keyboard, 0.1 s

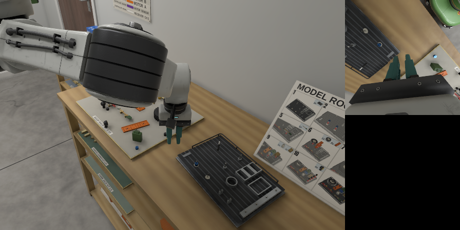R 21 537 583, 0 100 -1, -100 0 -5, 18. Base. Camera 649, 2 60 80, 100 -3 0

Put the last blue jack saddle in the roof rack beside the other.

B -6 13 0.0
